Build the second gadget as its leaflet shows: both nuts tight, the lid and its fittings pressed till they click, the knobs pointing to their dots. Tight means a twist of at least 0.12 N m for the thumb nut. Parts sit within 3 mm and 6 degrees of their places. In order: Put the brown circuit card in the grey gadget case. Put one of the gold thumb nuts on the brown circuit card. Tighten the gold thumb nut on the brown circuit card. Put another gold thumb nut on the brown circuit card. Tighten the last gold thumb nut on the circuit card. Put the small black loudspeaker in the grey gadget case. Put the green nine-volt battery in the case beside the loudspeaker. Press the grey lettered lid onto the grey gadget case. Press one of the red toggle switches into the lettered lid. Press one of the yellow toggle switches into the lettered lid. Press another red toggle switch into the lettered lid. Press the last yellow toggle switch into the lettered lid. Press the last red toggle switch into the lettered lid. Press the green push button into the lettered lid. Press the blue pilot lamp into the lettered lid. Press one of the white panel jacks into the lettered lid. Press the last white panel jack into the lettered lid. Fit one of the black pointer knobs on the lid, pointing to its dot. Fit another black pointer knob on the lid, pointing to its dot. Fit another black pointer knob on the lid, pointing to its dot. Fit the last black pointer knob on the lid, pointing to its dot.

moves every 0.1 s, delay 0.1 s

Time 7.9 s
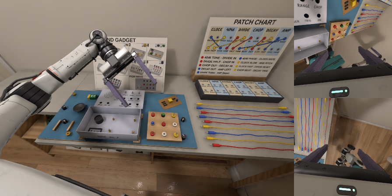C544 R609553253500600500503500400128e630519190 L501574327557556440582453534128e416558311

L547522513507499519500e549477518
L541521515509498520500e549473514
L535518517512497519500e546472509
L529514519514496518500e541472504
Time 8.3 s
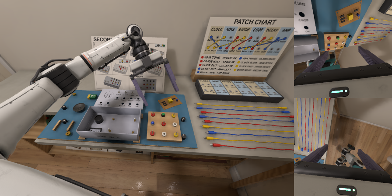C544 R609553253500600500503500400128e630519190 L518582332540575447591473531128e434549317

L523510521515495517500e538471501
Re500500499 L517506522516495516500e535473498
L513501522516496514500e532474496
L510497522516496513500
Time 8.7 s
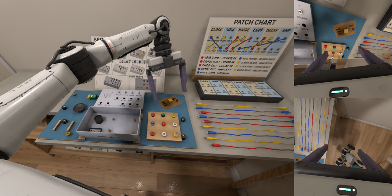C544 R609553253500600500503500400128e630519190 L527586340520592467594491532128e452537318

L508494522516496511500
L506492520514496509500
L504491517512497507500
L503491514510497506500
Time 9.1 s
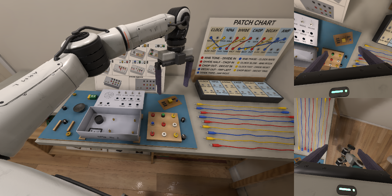C544 R609553253500600500503500400128e630519190 L530583350505599491593499537128e466527314

L502492511508498505500
L501494507506499503500
L500497504e501493498
hold
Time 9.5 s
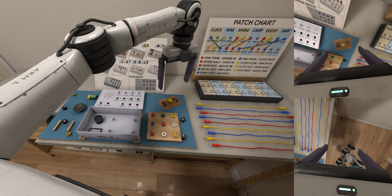C544 R609553253500600500503500400128e630519190 L531580354500600500592500539128e469523312

hold
hold
hold
L500506500500499500460
L500512500500499500460
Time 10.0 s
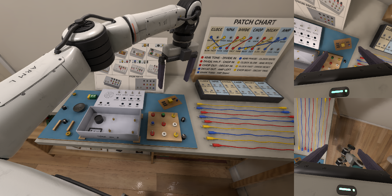C544 R609553253500600500503500400128e630519190 L531580354500600500592500539128e469523312

L500522500500500500460
L500529500501500500460
L500531500500500500460
L500530500500500500460
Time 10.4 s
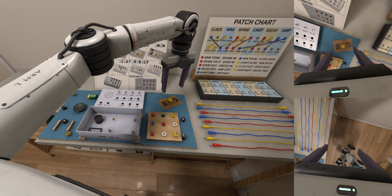C544 R609553253500600500503500400128e630519190 L531589354500600500592500539088e468527313

L500529500500500500463
L500526500
L500517500
L500508500
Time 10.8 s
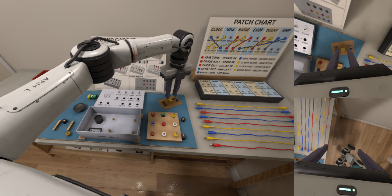C544 R609553253500600500503500400128e630519190 L531602354500600500592500539032e467534314

hold
hold
hold
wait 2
L501507499
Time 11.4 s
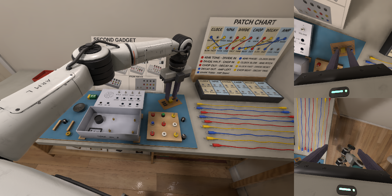C544 R609553253500600500503500400128e630519190 L531604354500600500592500539032e467535314

L501514499
L501514499
L500510500
hold
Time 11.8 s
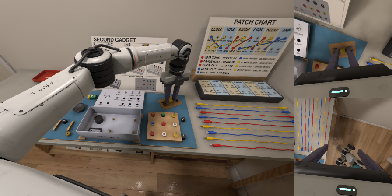C544 R609553253500600500503500400128e630519190 L531609353500600500592500539032e467537314

hold
hold
L500500500500500500468
hold
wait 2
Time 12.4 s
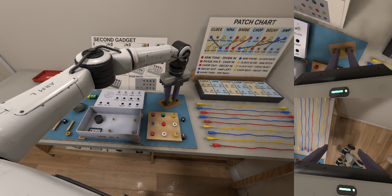C544 R609553253500600500503500400128e630519190 L531609353500600500592500539031e467537314

hold
hold
L500497500
L500493500
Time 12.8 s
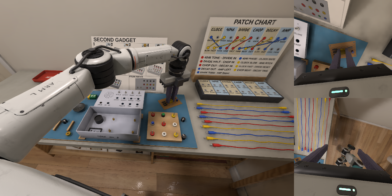C544 R609553253500600500503500400128e630519190 L531609353500600500592500539019e467537314

L499482499500501500500
L496470497
L487465492500503500500
L475468484500506500500
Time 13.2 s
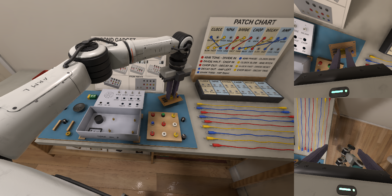C544 R609553253500600500503500400128e630519190 L528597352500600501593500537019e462531315

L465478478499508500500
L460490475499509501500
L458498473499509501500
L457500472499509501500
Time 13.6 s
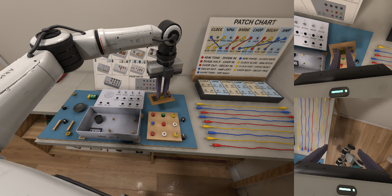C544 R609553253500600500503500400128e630519190 L512592341500600502597499525019e440528318

L457500472498510501500
L457500472498510501500
L457500472499510500500
L457500472499510500500
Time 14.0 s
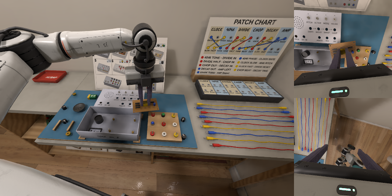C544 R609553253500600500503500400128e630519190 L493591329500600501600499510019e419529315

L457501473499510501500
L458502473499509501500
L465509477499508501500
L477520485499506501500
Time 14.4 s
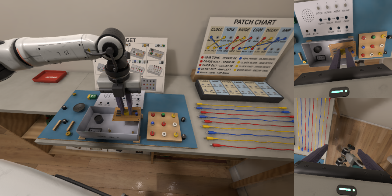C544 R609553253500600500503500400128e630519190 L476593318501600501600500496019e401531307

L488523492
L496514497
L499505499
hold
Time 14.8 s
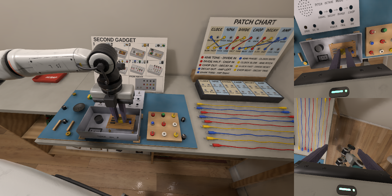C544 R609553253500600500503500400128e630519190 L473599316500600500600500494019e398533306

hold
hold
L500500500
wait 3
L500505500e500499500
L500509500
L501510500
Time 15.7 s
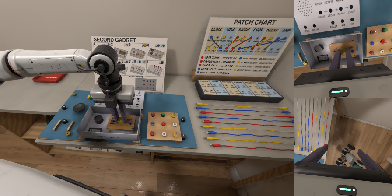C544 R609553253500600500503500400128e630519190 L473601316500600500600500494019e398534306

L501510500
L500510500
L500509500
L500505500
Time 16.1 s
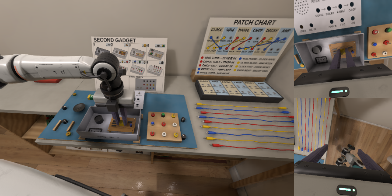C544 R609553253500600500503500400128e630519190 L473605316500600500600500494019e399536306

hold
hold
L500502500500500500515
L500502500500500500508
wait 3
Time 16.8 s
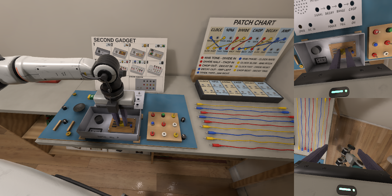C544 R609553253500600500503500400128e630519190 L473606316500600500600500494027e399536306

hold
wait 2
L500496500
L500488500
L500481500
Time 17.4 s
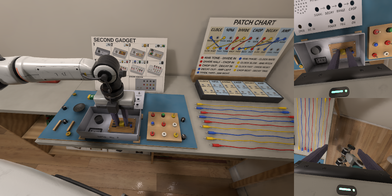C544 R609553253500600500503500400128e630519190 L473605316500600500600500494027e399535306

L500478500
L495479499500492500500
L488481498500478500500
L482486497499466500500e484492488
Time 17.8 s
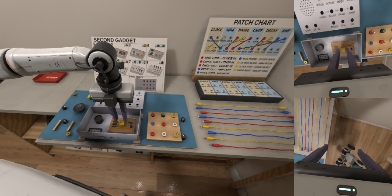C544 R609553253500600500503500400128e630519190 L472597316500600501600500499027e398533305

L479493497499460500500
L478499496500458500500
L477501496500457500500
L477500496500457500500
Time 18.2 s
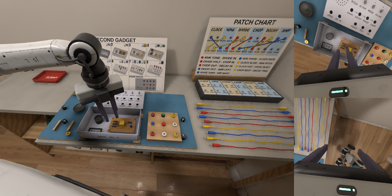C544 R609553253500600500503500400128e630519190 L462593314500600500580500560027e387531297

L478500496500457500500
L478500496499457500500
L477500496499458500500
L477500496500458501500
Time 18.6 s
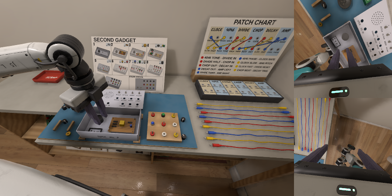C544 R609553253500600500503500400128e630519190 L452593312501600500526500597027e379533288

L478500496500457501500
L478500496500457500500
L477500496500457500500
L477500496500457500500
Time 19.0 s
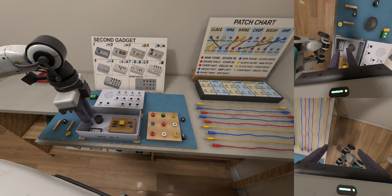C544 R609553253500600500503500400128e630519190 L443593311500600500470500595027e374534281

L478500496500457500500
L478500496499458500500
L477500496499458500500
L477501496500457501500
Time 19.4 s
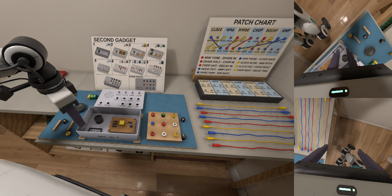C544 R609553253500600500503500400128e630519190 L433593309501600500418500557027e369535270

L478501496500457501500e493505478
Re500500501 L478504496500458500500e494507477
L477509496500458500500e495507476
L481518497500464500500
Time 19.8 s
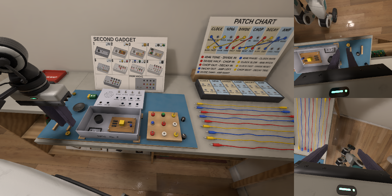C544 R609553253500600500503500400128e630519190 L422594307501600500401501487027e365538257

L487527497500476501500
L494524499500487501500
L498514499
L499506500
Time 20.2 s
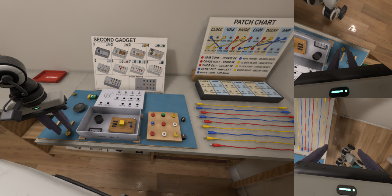C544 R609553253500600500503500400128e630519190 L417604306500600500410500456027e364538253

hold
hold
hold
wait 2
L501506499
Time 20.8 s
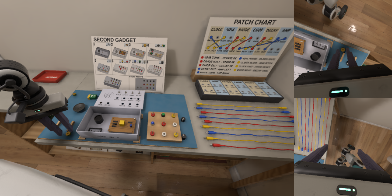C544 R609553253500600500503500400128e630519190 L417605306500600500410500456027e364538253

L502512498
L501512499
L500508500
L500504500
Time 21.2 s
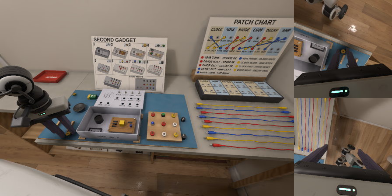C544 R609553253500600500503500400128e630519190 L417609306500600500410500456027e364538253

L500501500
hold
hold
L500500500500500500473
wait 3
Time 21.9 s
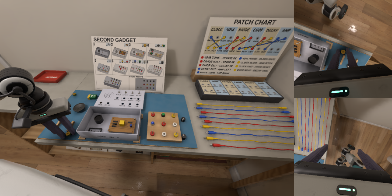C544 R609553253500600500503500400128e630519190 L417610305500600500410500456019e364538253

hold
hold
L500497500
L500493500
L501483500500499500500
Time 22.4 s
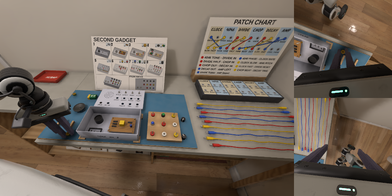C544 R609553253500600500503500400128e630519190 L417609305500600500410500456017e364538253

L504471500500498500500
L513465501500494500500
L525466502499488500500
L536475503499483500500
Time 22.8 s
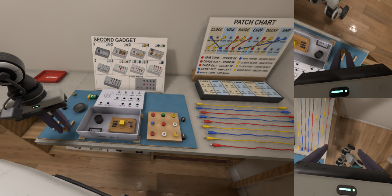C544 R609553253500600500503500400128e630519190 L422596306500600501414500450017e366537259

L544487504499479500500
L548495504500478499500
L549499504500477499500e525489547
L548501504500477499500
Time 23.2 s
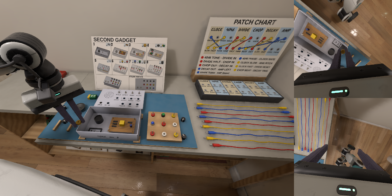C544 R609553253500600500503500400128e630519190 L441591307500600500433500425017e374533281

L546504505500477499500
L537513503500482499500
L522523502500489499500
L509523501500495499500
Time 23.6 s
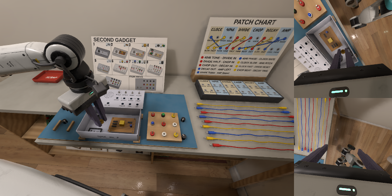C544 R609553253500600500503500400128e630519190 L459595309499600500458500409017e386532295

L502514500
L500505500
hold
hold
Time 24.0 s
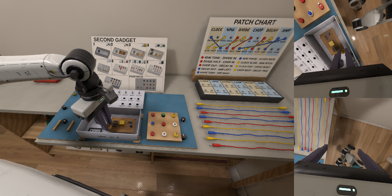C544 R609553253500600500503500400128e630519190 L460600309500600500460500408017e386533295

hold
L500500500
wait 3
L500504500500484500500
L500508500500471500500
L500508500500479500500
